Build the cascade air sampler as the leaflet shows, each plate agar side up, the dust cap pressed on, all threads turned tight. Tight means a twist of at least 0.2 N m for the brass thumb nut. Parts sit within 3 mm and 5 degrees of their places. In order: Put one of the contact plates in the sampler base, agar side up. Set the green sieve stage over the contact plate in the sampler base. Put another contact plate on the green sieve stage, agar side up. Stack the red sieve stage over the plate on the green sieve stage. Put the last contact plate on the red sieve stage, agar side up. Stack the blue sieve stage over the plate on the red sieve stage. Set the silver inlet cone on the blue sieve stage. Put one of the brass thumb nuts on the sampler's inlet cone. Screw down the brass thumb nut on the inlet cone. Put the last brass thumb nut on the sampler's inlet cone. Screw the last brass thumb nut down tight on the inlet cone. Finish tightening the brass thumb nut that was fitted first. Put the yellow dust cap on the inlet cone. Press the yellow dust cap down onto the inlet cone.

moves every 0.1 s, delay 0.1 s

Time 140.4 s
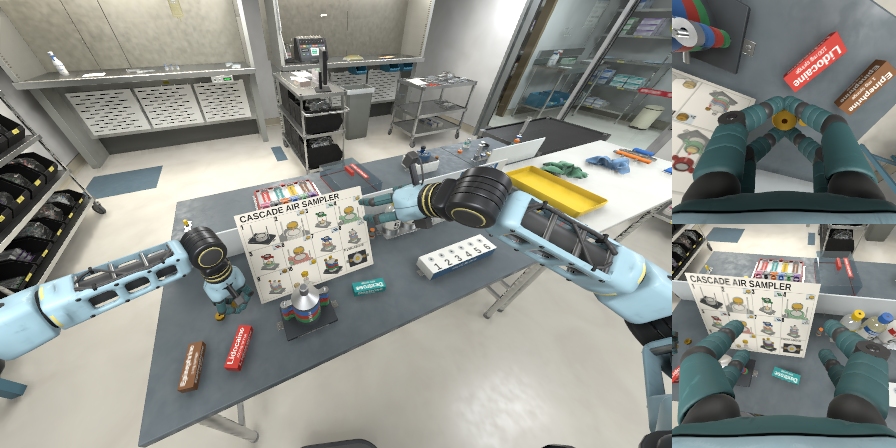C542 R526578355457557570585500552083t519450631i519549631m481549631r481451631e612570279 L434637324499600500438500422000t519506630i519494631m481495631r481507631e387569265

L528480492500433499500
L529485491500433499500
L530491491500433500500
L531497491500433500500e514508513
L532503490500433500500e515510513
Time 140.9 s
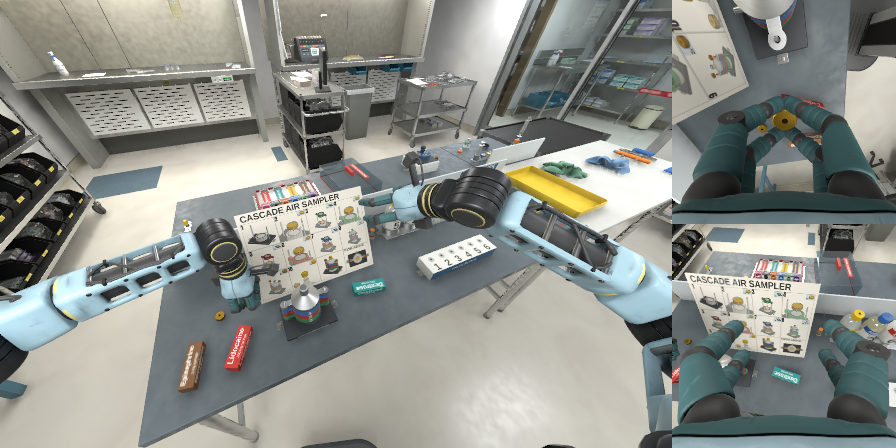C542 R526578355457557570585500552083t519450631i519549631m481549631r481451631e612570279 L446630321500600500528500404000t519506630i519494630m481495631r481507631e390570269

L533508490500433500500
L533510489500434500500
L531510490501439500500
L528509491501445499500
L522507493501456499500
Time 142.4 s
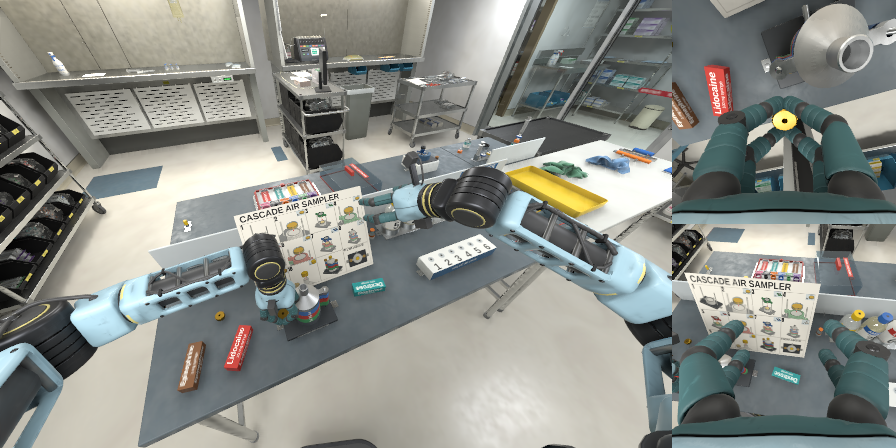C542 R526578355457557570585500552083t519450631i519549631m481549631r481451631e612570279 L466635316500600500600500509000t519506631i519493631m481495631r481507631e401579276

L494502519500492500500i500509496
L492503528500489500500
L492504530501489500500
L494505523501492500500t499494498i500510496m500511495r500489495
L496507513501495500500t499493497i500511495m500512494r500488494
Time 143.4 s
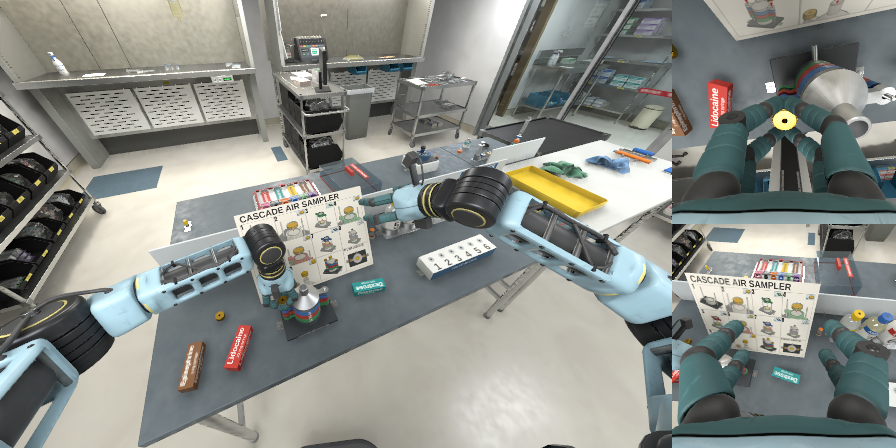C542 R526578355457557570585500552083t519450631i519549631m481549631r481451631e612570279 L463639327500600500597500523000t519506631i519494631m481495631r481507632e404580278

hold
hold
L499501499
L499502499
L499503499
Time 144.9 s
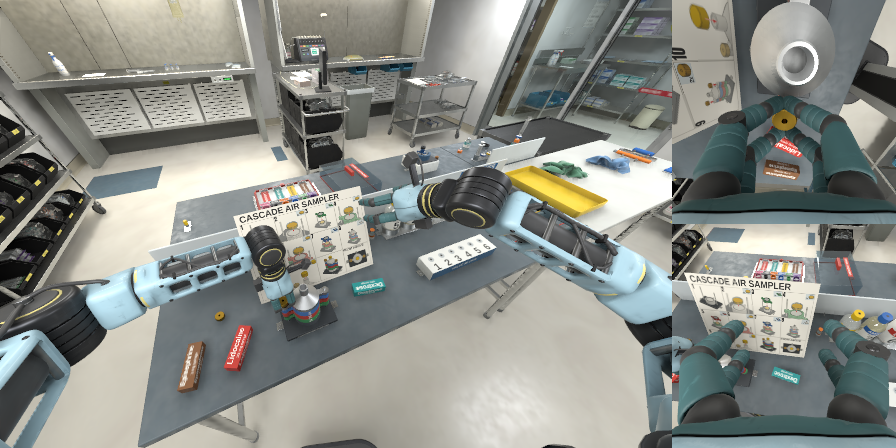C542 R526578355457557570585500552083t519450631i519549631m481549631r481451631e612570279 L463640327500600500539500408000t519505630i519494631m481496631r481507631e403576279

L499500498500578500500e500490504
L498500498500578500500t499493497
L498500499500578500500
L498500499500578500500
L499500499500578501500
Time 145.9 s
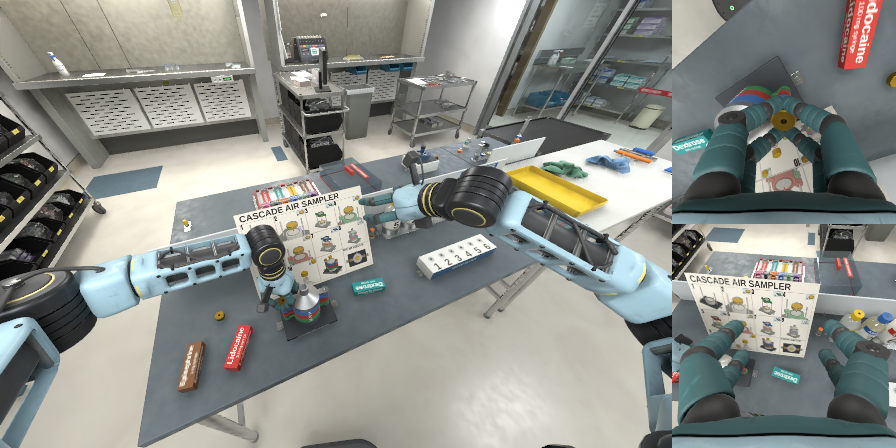C542 R526577355457557570585500552083t519450631i519549631m481549631r481451631e612570279 L463640327500600500403500524000t519505630i519493631m481495631r481507631e403569282

L498500498501578500500
L498500499500578500500
L498500498500578500500
L498500499500578501500
L498500499501574500500m500513494
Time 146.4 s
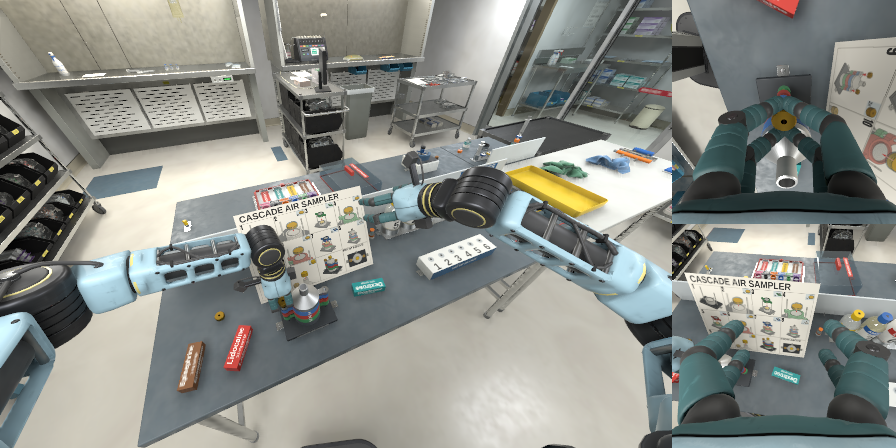C542 R526578355457557570585500552083t519450631i519549631m481549631r481451631e612570279 L463640327501600500478500597000t519505630i519493631m481496631r481507631e403566282

L498500499501553500500t500497498i500508496m500508496r500491495e501494502
L498499499500529500500t500504500i500499499m500498499r500501499
Lt500509501i500493500m500491500r500507500
L498499499500503500500i500492501m500490501r500507500
Lt500507501i500492501m500490501r500507500
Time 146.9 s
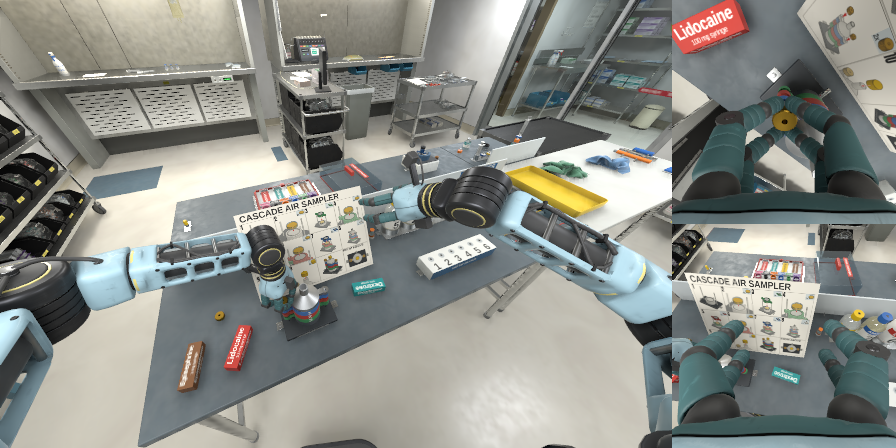C542 R526578355457557570585500552083t519450631i519549631m481549631r481451631e612570279 L463640327500600499535500594004t519510631i519491631m481492630r481510631e403565283

L499499499t500503500i500496500m500492500r500505500
Lm500498500r500503500
Lr500501500
Lr500499500
L500499499500496500500m500501500
L500496499500475500500
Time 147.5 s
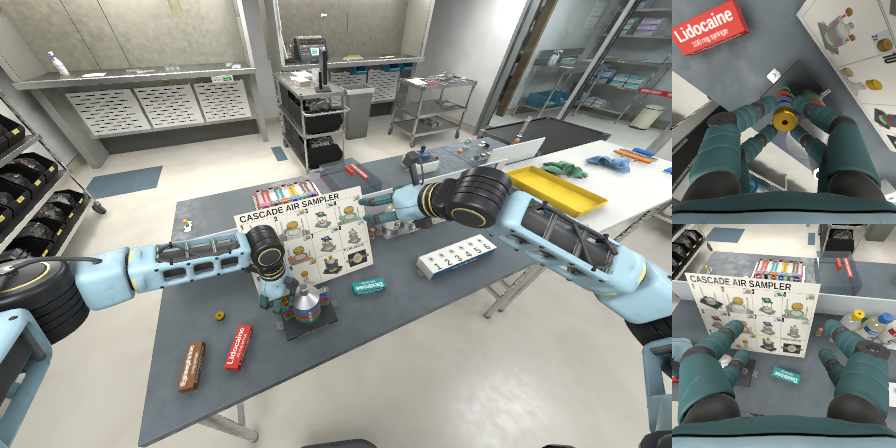C542 R526578355457557570585500552083t519450631i519549631m481549631r481451631e612570279 L463640327500600500535500594014t519515631i519485631m481485631r481515631e403564283

L500493499500451499500
L500492499500433498500
L500493498500425498500
L499496498499423497500e497504497
L500498498499422497500e497503497
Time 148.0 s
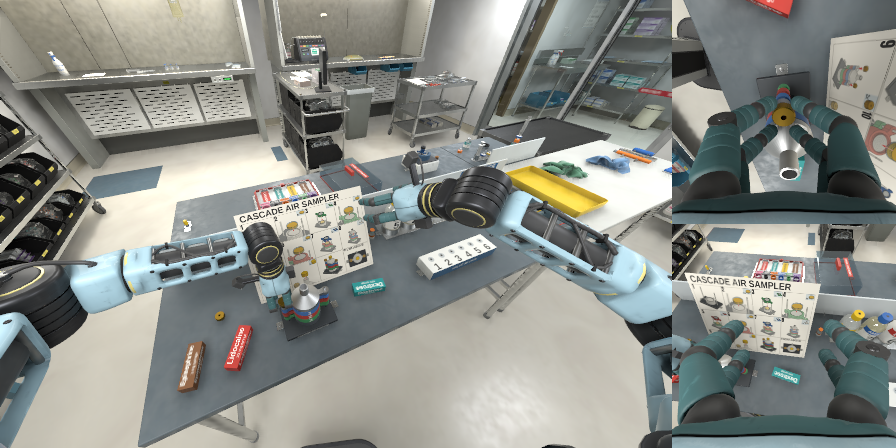C542 R526578355457557570585500552083t519450631i519549631m481549631r481451631e612570279 L463638327502600501462500593014t519515631i519485631m481485631r481514631e402566282

L500499499499422497500
L499500499498422497500
L499500499497422497500
L499499499497422496500e498507497
L500500499497423496500
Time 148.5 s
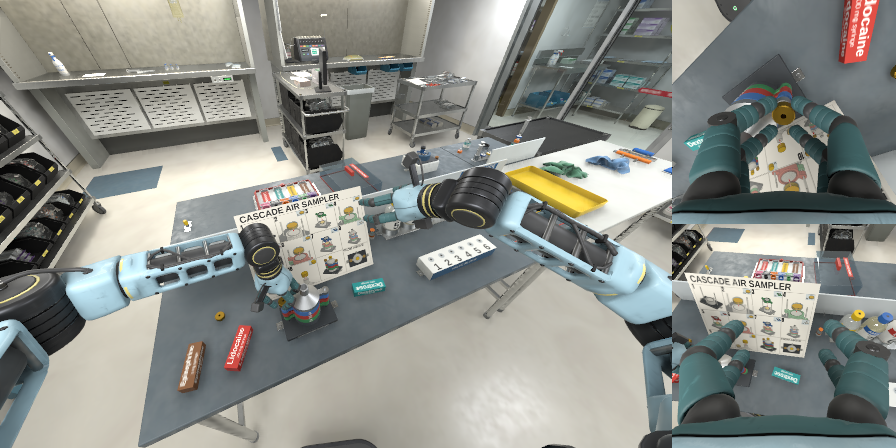C542 R526578355457557570585500552083t519450631i519549631m481549631r481451631e612570279 L463638327505600502400504508014t519515631i519485631m481485631r481514631e401568280

L500499499497423496500
L500499499496423497500
L499499498495422497500e500506498
L499500499495422498500
L499500499495422498500
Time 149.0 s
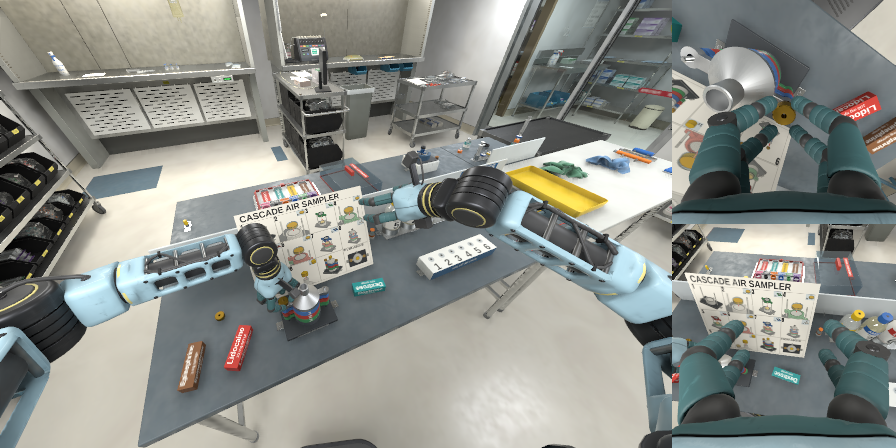C542 R526578355457557570585500552083t519450631i519549631m481549631r481451631e612570279 L463637327506600503448505415014t519515631i519485631m481485631r481514631e400571279

L500500499495422498500
L500499498496423497500e501507498
L500500498496423498500
L500500499496423498500
L499502499495422497500e502509498
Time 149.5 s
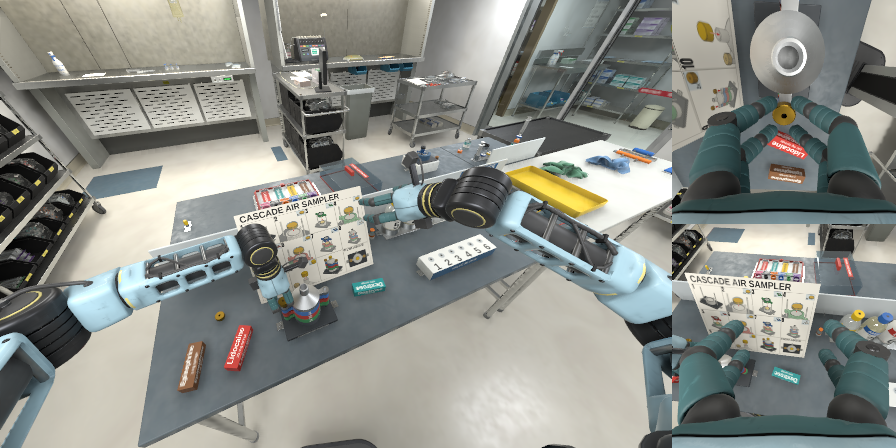C542 R526578355457557570585500552083t519450631i519549631m481549631r481451631e612570279 L463637327506600503553499415014t519515631i519485631m481485631r481514631e400574278

L499504499495422497500
L499507499495422498500
L500507499495426498500t500495500i500504500m500505500r500495500
L500506498497447499500e503508498
L500503498499471499500t500495500i500504500m500505500
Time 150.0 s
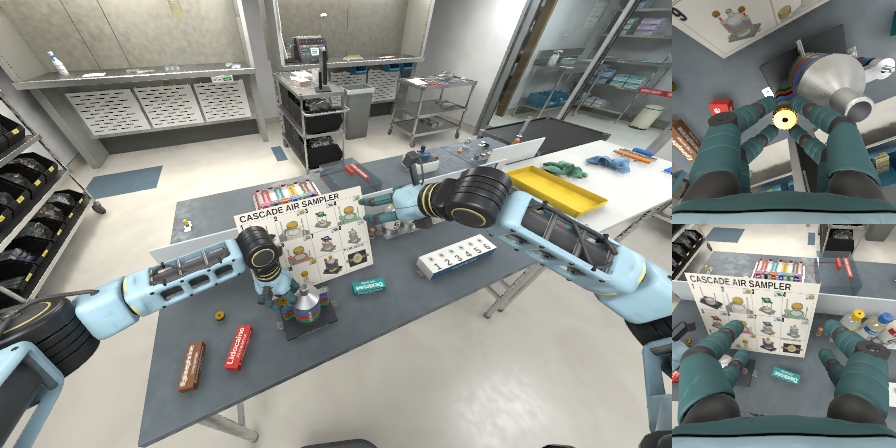C542 R526578355457557570585500552083t519450631i519549631m481549631r481451631e612570279 L463639327507600503600493507010t519513631i519487631m481487631r481512631e401578276

Lt500495500i500504500m500505500r500495500
L500500499500497500500t500495500i500504500m500505500r500495500
Lt500495500i500504500m500505500r500495500
Lt500498499i500501499m500501499r500499499
Lt500495498i500507498m500507497r500493497
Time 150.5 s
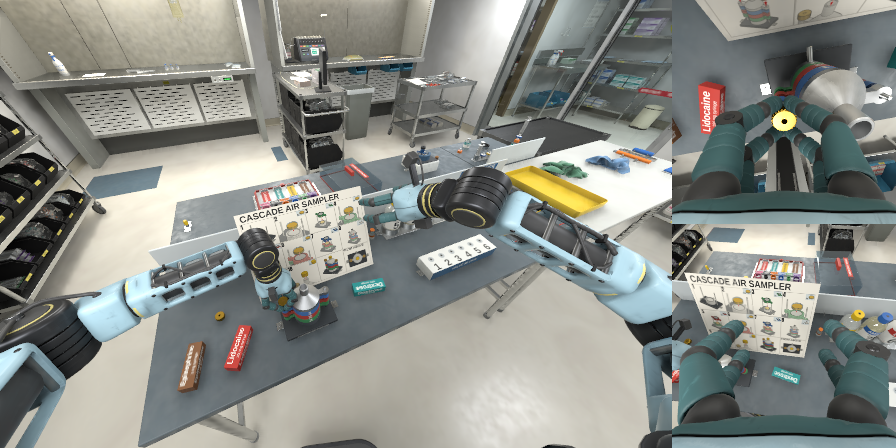C542 R526578355457557570585500552083t519450631i519549631m481549631r481451631e612570279 L463640327506600503597493524000t519507631i519491631m481492631r481508631e401579276

Lt500492496i500512495m500512494r500488494
L499499499i500511496m500511496r500489496
Li500509496
hold
Lt499494498
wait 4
Lt500494497i500509496
L498499499
hold
hold
Lt500493497i500510496m500511495r500489495
Lt499492496i500512495m500512494r500487494
Lt499491496i500513494m500513493r500486493
L499499499501514500500
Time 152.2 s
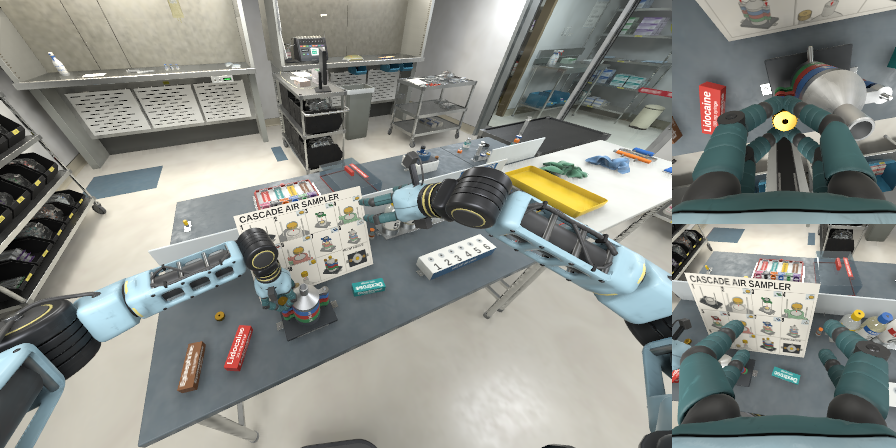C542 R526578355457557570585500552083t519450631i519549631m481549631r481451631e612570279 L463640327506600503597493524000t519505631i519493631m481494631r481506631e401579276

L499499498503537501500
L499499499504559502500
L499499499505572502500m500510495e499490504
L499499499505577502500
L499499498505578502500
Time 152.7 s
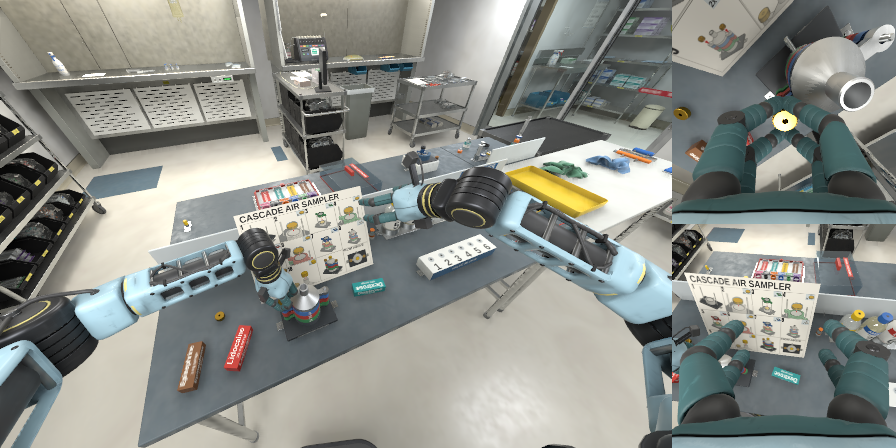C542 R526578355457557570585500552083t519450631i519549631m481549631r481451631e612570279 L463640327506600503592495461000t519504631i519493631m481498630r481504631e401578276

L499499498505578502500
L499499498505578502500e500489505
L499499498505578502500
L499499498505577502500
L499499498505577502500
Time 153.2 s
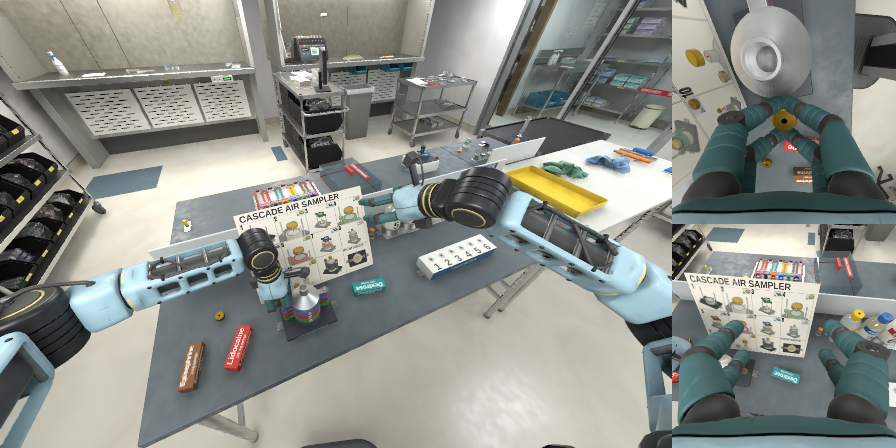C542 R526578355457557570585500552083t519450631i519549631m481549631r481451631e612570279 L463640327506600503506502400000t519504631i519493631m481497630r481504630e400574278

L499499498505578502500
L499499498505578502500e500491503
L499499498505578502500
L499499498505578502500
L499499498505578502500
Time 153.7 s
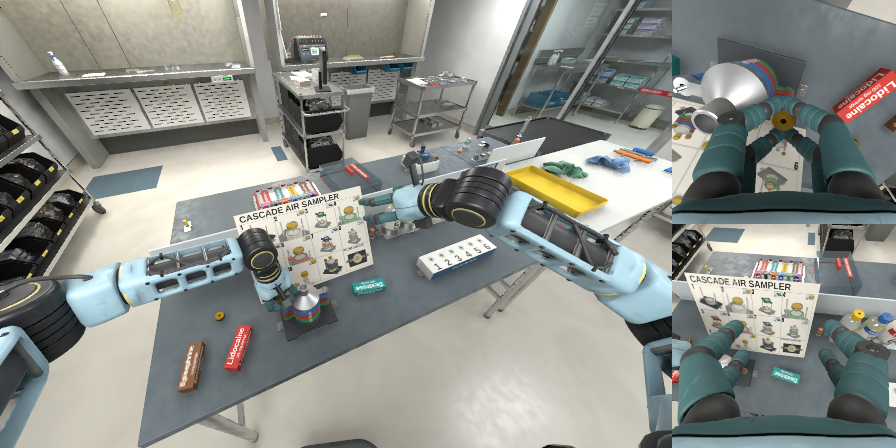C542 R526578355457557570585500552083t519450631i519549631m481549631r481451631e612570279 L463640327507600503414507450000t519504631i519492631m481497630r481503630e400571279

L499499498505578502500e501493503
L499499498506577502500
L499499498506577503500
L499498498506578502500
L499498498505578503500m500511495e502493503
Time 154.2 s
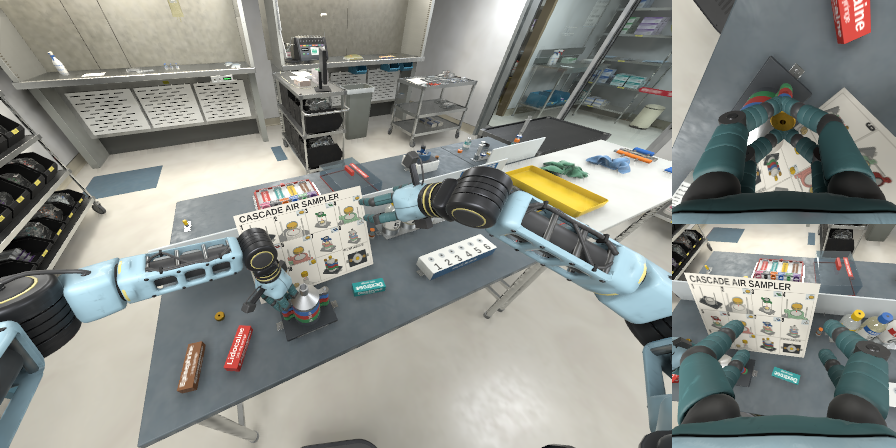C542 R526578355457557570585500552083t519450631i519549631m481549631r481451631e612570279 L463640327507600503416504554000t519501630i519495630m481497630r481503630e400568279

L499498498505578502500
L499498498506578502500
L498498498506578502500e500492502
L498498498505565502500t500496498i500509496m500508495r500490495
L498498498503541501500t500503500i500502498m500500498r500498498
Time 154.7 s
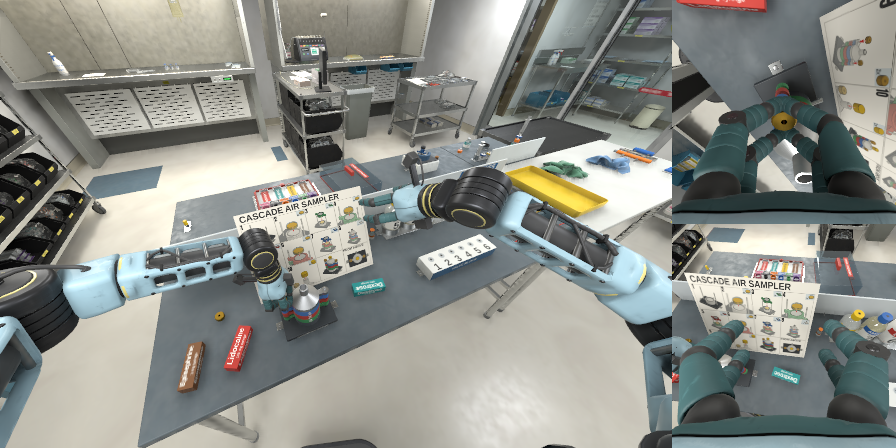C542 R526578355457557570585500552083t519450631i519549631m481549631r481451631e612570279 L463640327507600503511497599000t519501630i519495630m481498630r481504631e400566280

L498496498500506500500t500510501i500493500m500491500r500507500
L498493499498469499500t499513501i500490501m500487501r500510500
L498491499496442498500t499512502i500489502m500486502r500511501
L499492499496427498500t499507501m500489502r500509501e499501499
L499495499495423497500t500502501i500497501m500495501r500505501
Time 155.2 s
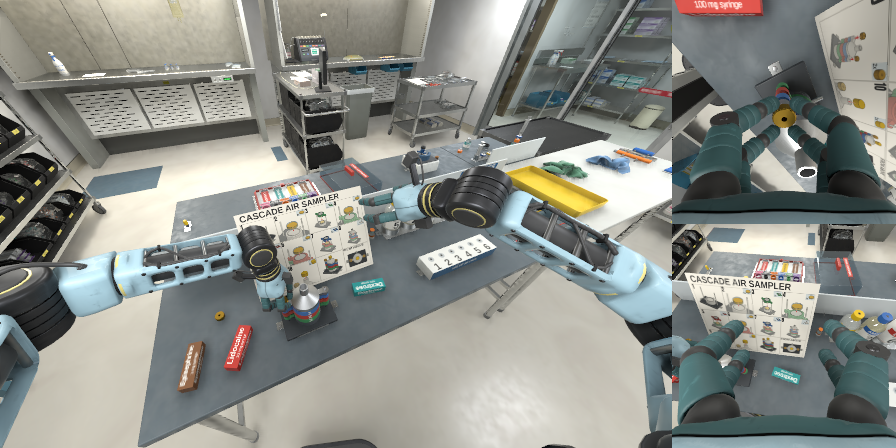C542 R526578355457557570585500552083t519450631i519549631m481549631r481451631e612570279 L463638327506600503495498600012t518515631i519486631m481486631r481514631e400565281

L500497499495422498500t500499500m500499500r500501500
L500498499495423498500i500501500m500502500r500498500
L500499499495422498500e500504499
L500499499495422497500
L500500499495422497500
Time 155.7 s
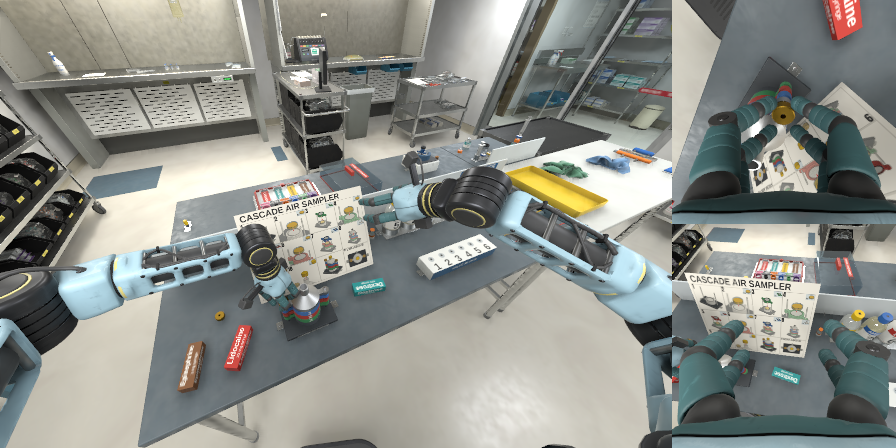C542 R526578355457557570585500552083t519450631i519549631m481549631r481451631e612570279 L463637327506600503409504540013t518515631i519485631m481485631r481515631e400567280

L499500499495423497500
L499500499495423498500e501506499
L499500499495423498500
L500499499495422498500
L500499499495422497500
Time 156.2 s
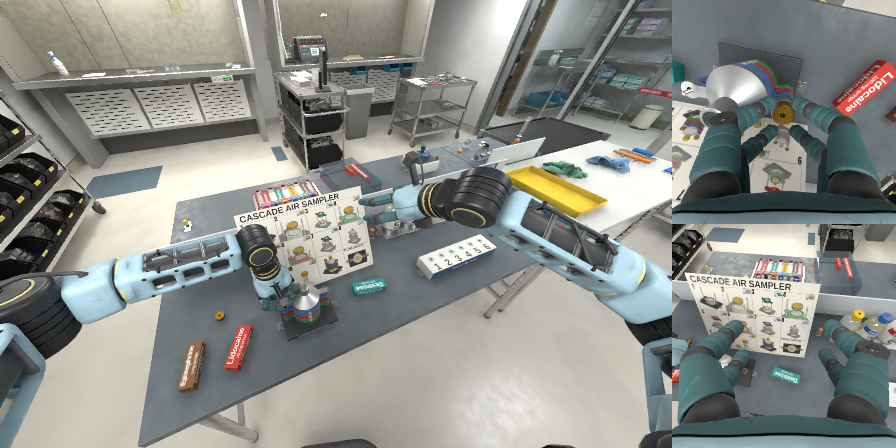C542 R526578355457557570585500552083t519450631i519549631m481549631r481451631e612570279 L463638327506600503423507437013t518515631i519485631m481485631r481514631e400569279

L500499498495422497500e501506499
L499499498495422498500
L500500499495422498500
L500500499495422498500
L500500499495423498500e501507498
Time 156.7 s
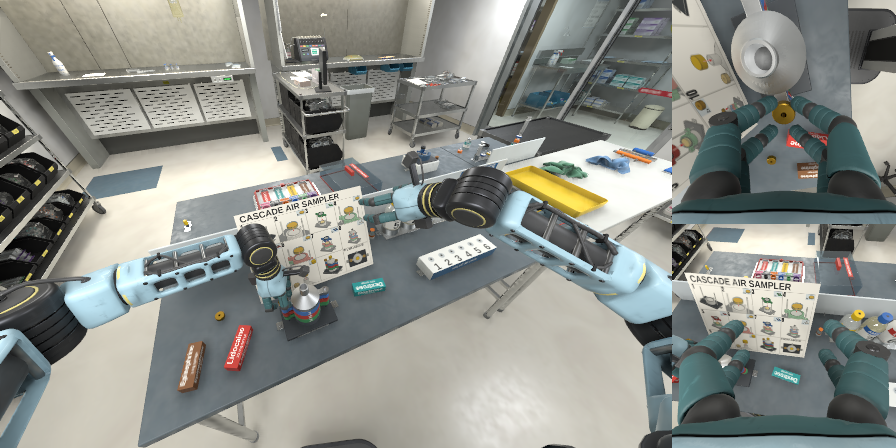C542 R526578355457557570585500552083t519450631i519549631m481549631r481451631e612570279 L463638327506600502522501403013t518515631i519485631m481485631r481514631e400572278

L500501498495423498500
L500503499496423498500
L500506499496422498500
L500507499496422498500e502511497
L499507498496435498500t500494500i500506500m500506500r500494500e502508498
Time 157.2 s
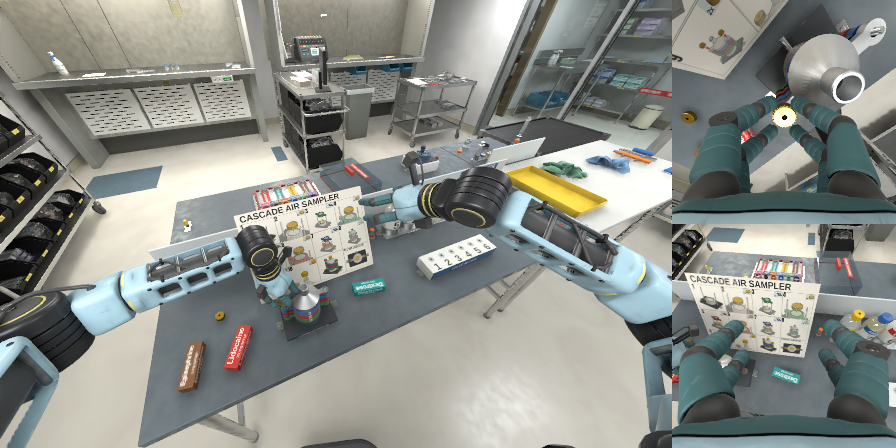C542 R526578355457557570585500552083t519450631i519549631m481549631r481451631e612570279 L463639327506600503597494476013t518515631i519485631m481485631r481514631e400576277

L500504499498459498500
L500502499499481499500t500494500m500506500
L499500499t500499500i500506500m500506500r500494500
Lt500498499i500504499r500496499
Lt500495498i500506497m500506497r500494497
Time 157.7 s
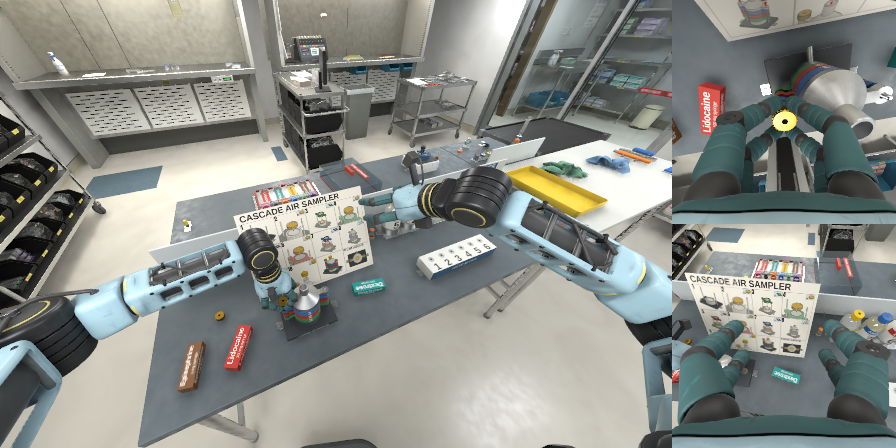C542 R526578355457557570585500552083t519450631i519549631m481549631r481451631e612570279 L463640327507600503597493523002t518510632i519492632m481492632r481508632e401578276

Lt500490496i500510495m500510495r500489495
Lt500489496i500513494m500513493r500486493
Lr500487494
hold
L499499499500504500500
L500499499502525501500
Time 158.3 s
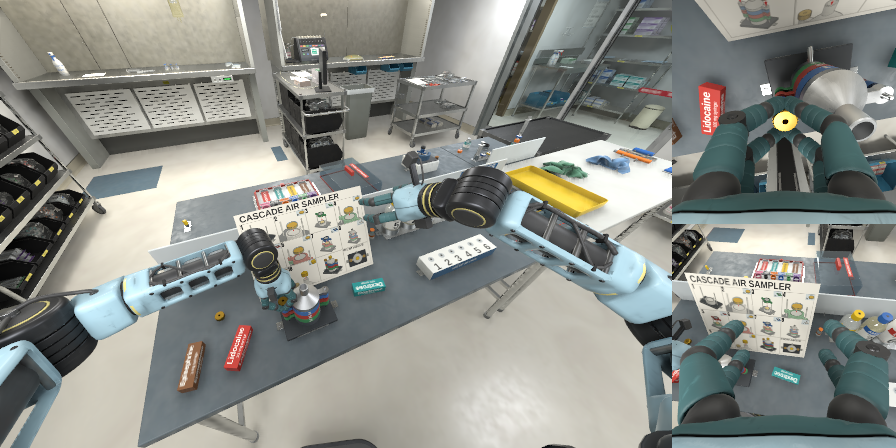C542 R526578355457557570585500552083t519450631i519549631m481549631r481451631e612570279 L463640327507600503597493523000t519506631i519494630m481494630r481506631e400578276

L500498498503548502500
L500498498505567502500r500487494
L500498498505575502500e500491504
L500498498505577502500
L500498498505578502500m500512494
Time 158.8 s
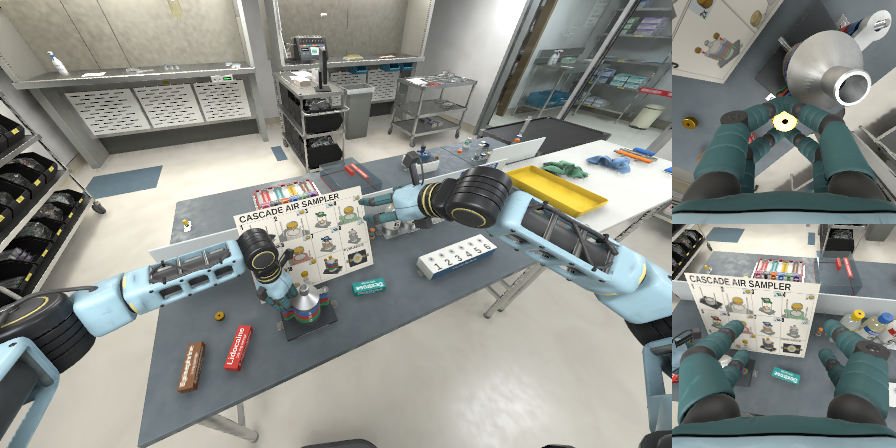C542 R526578355457557570585500552083t519450631i519549631m481549631r481451631e612570279 L463640327506600503587496451000t519503630i519497630m481495630r481506631e401576277

L499499498505578502500e500490504
L499498498505578502500
L499498498505578502500
L499498498505578502500
L499499498505578502500e500491503
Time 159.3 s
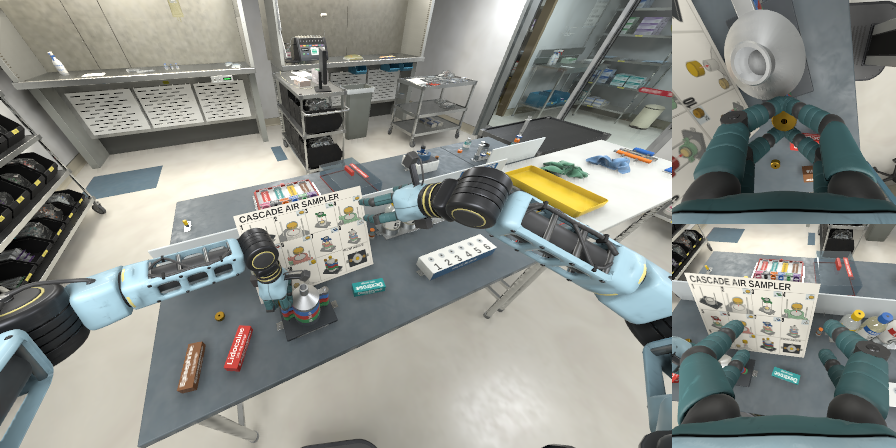C542 R526578355457557570585500552083t519450631i519549631m481549631r481451631e612570279 L463640327506600503495503400000t519503630i519496630m481494630r481506631e400573278

L499499498505577502500
L499498498505577502500
L499498498505578502500
L499498498505578502500i500511494e501493503
L499499498505578502500
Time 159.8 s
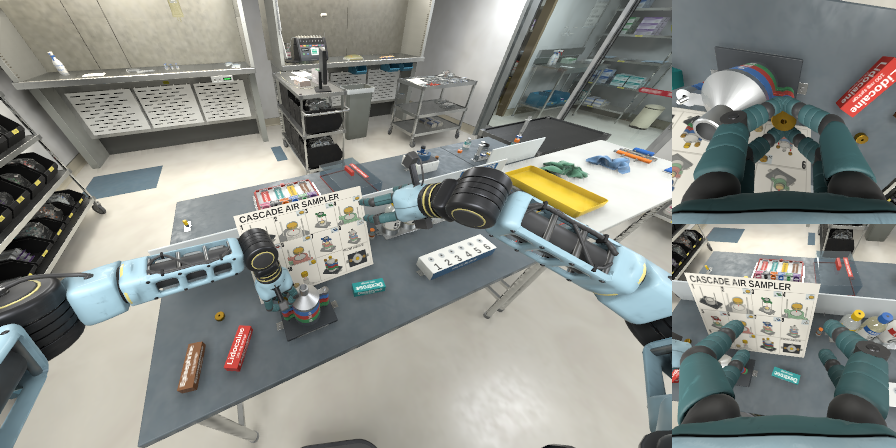C542 R526578355457557570585500552083t519450631i519549631m481549631r481451631e612570279 L463640327507600503409507459000t519502629i519495630m481494630r481506631e400570279

L499499498505578503500
L499498498505578503500m500510495
L499498498505578502500e501492503
L499498498505577502500
L499498498506577502500
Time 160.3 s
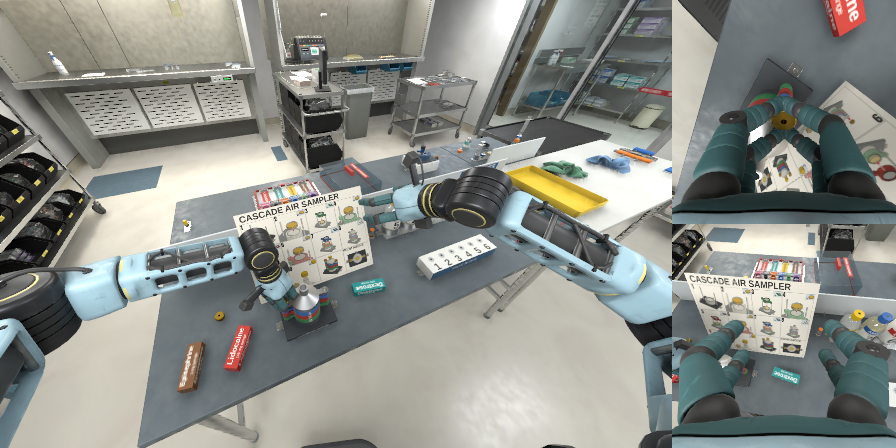C542 R526578355457557570585500552083t519450631i519549631m481549631r481451631e612570279 L463640327506600502423503564000t519502629i519496630m481497629r481504630e400567280

L499498498506578502500
L499498498506578502500e501493502
L499498498505574502500
L499498499504553501500t499499499i500505497m500504497r500494496
L499497499502526500500t499506501i500496500m500495500r500503499
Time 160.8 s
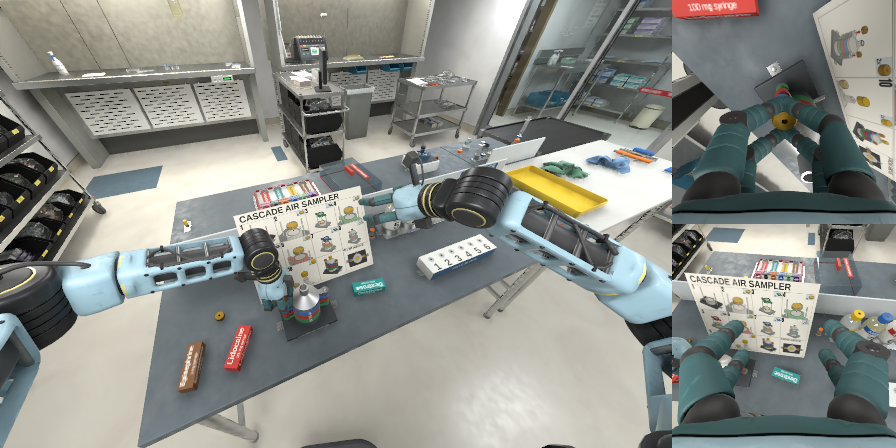C542 R526578355457557570585500552083t519450631i519549631m481549631r481451631e612570279 L463640327506600503519496598000t519502629i519496630m481498629r481505630e400564281

L499494499499487499500t499511502i500490502m500488502r500509501
L499492499497455499500t500512502i500489502m500487502r500510501
L499492498496433498500t500511501i500489502m500488502r500510501e500500500
L499494499495425498500t500505500i500494501m500494501
L500496499495423498500t500501500i500498500m500499500r500502500
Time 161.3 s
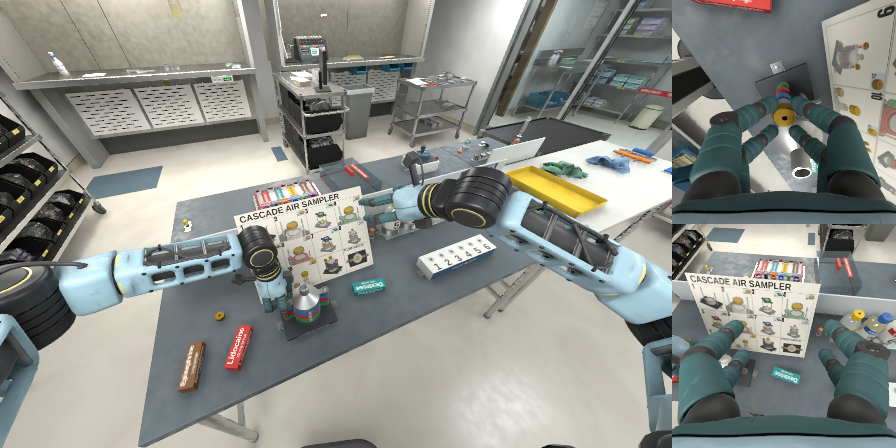C542 R526578355457557570585500552083t519450631i519549631m481549631r481451631e612570279 L463638327506600503484498599014t519516631i519485631m481485631r481515631e400564281

L500498499495422498500t500498500i500501500r500499500
L500499499495422498500e500505499
L500499499495422497500m500501500
L499499499495422497500
L499499499495422497500e500505499
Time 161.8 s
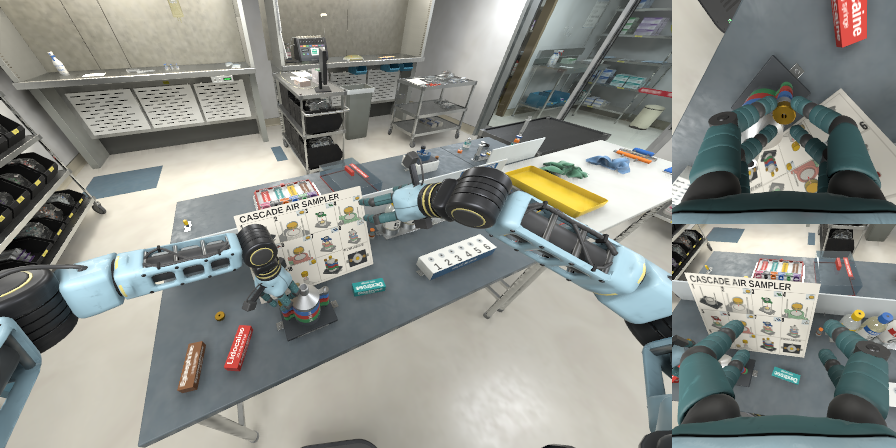C542 R526578355457557570585500552083t519450631i519549631m481549631r481451631e612570279 L463638327506600503405505530013t519514631i519485631m481485631r481515631e400566280

L499500498495423498500
L500500499495423498500
L500500499495423498500
L500500499495422498500e501506499
L499499499495422498500
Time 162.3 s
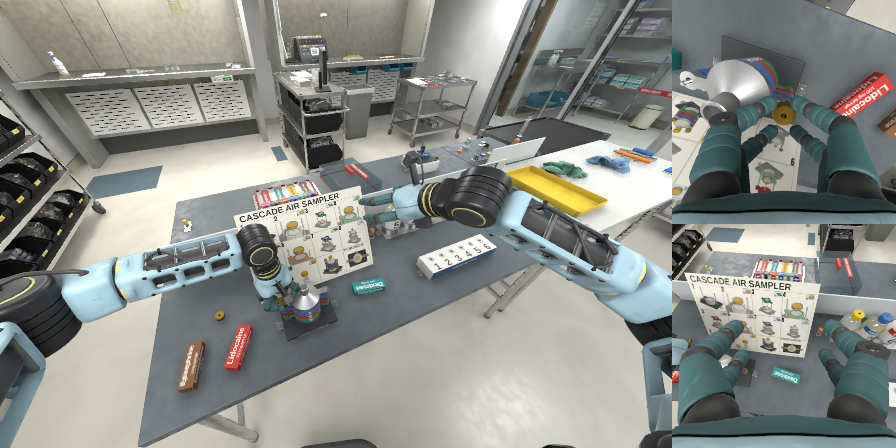C542 R526577355457557570585500552083t519450631i519549631m481549631r481451631e612570279 L463638327506600502430506429013t519514631i519485631m481485631r481515631e400568279

L500499499496422498500
L500500498496422498500
L500500498496422498500e500506498
L499500498495423497500
L499500499495423497500
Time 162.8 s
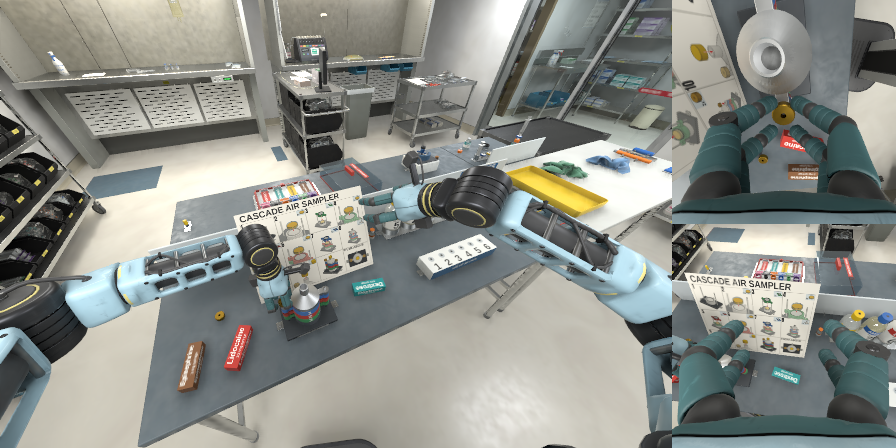C542 R526578355457557570585500552083t519450631i519549631m481549631r481451631e612570279 L463638327506600503533501406013t519514631i519485631m481485631r481515631e400571279

L500502499495422497500
L500504499495422498500e502509498
L500506499496422498500e503509498
L500507499496427498500t500495500i500506500m500505500r500495500e503509498
L500505499497447499500
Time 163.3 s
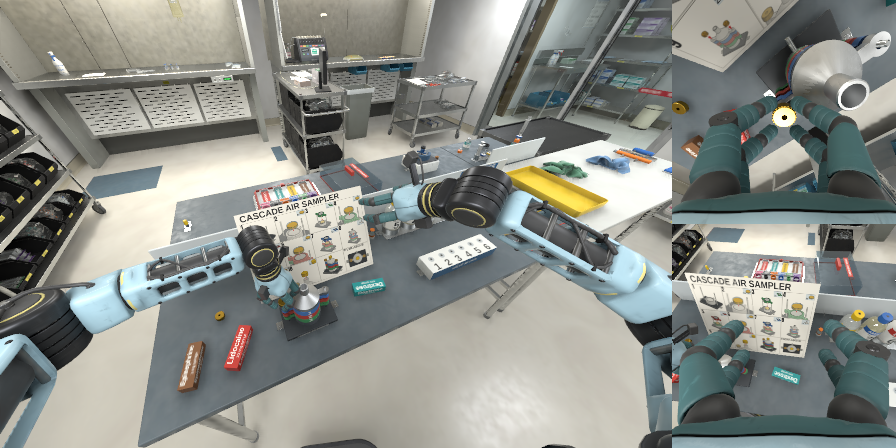C542 R526578355457557570585500552083t519450631i519549631m481549631r481451631e612570279 L463639327507600503599494487013t519514631i519486631m481485631r481515631e400575278

Lt500495500i500506500m500505500r500495500
L500501499499489500500t500495500i500506500m500505500r500495500
Lt500500499i500506500m500505500r500495500
L499500498t500501500m500505500r500495500
Lt500497499i500505498m500504499r500496499
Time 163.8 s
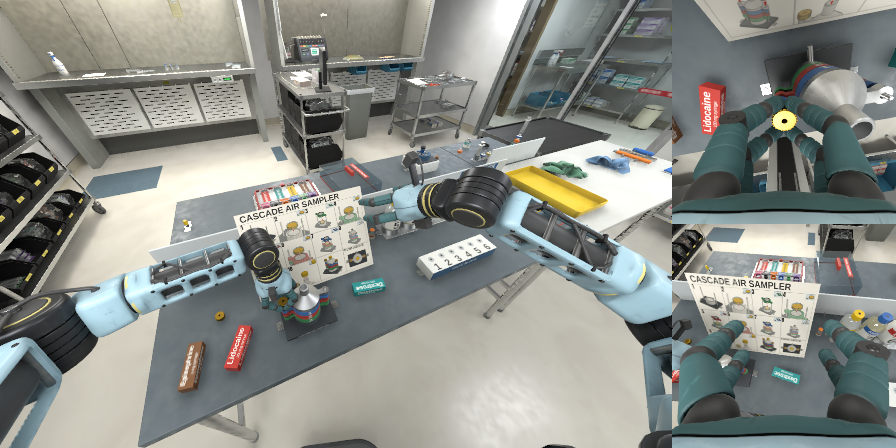C542 R526578355457557570585500552083t519450631i519549631m481549631r481451631e612570279 L463640327506600502597493523000t519509631i519493632m481492631r481508631e401577277

Lt500493498i500509495m500508496r500492496
Lt500489496i500513492m500512493r500488493
Li500513493m500512493r500487493
Lm500511494
hold
hold
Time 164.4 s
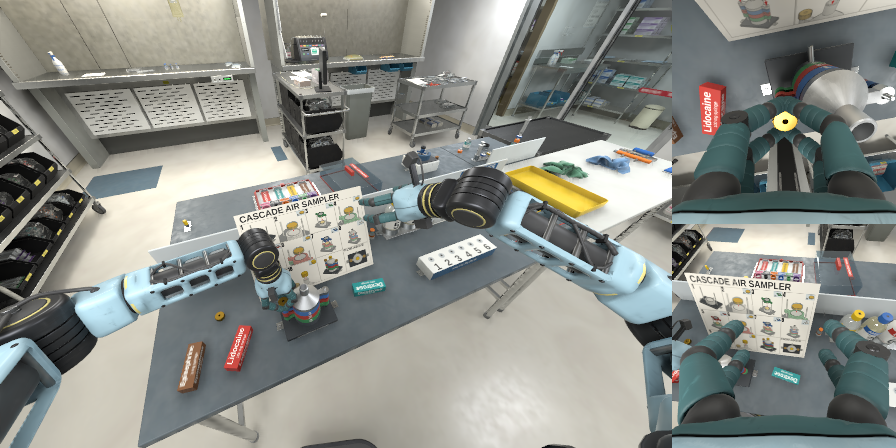C542 R526578355457557570585500552083t519450631i519549631m481549631r481451631e612570279 L463641327506600502597493523000t519504629i519497630m481495630r481506631e401577277

L501499498502525500500
L501499498504549501500
L501499498505569501500e499491503
L501498498506576502500
L500498498506578502500
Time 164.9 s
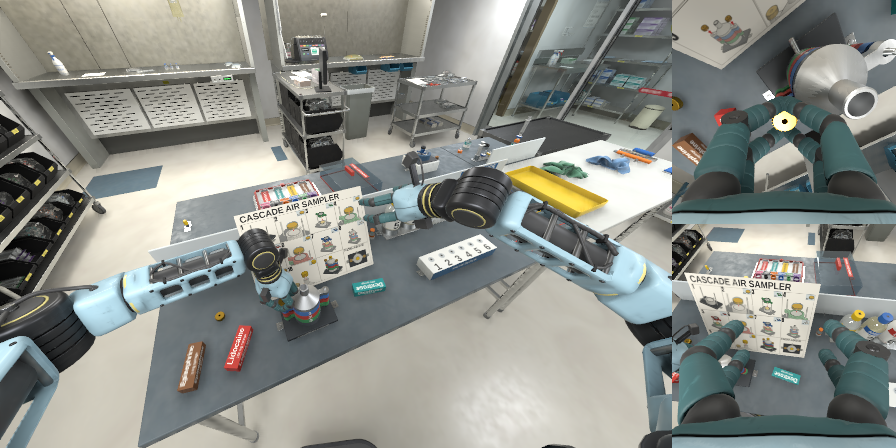C542 R526578355457557570585500552083t519450631i519549631m481549631r481451631e612570279 L463641327507600503596494472000t519504629i519496630m481494630r481506630e401576277

L500498498506578502500
L500499498505578502500e500491504
L500499498505578503500
L500498498505578503500
L500498498505578502500
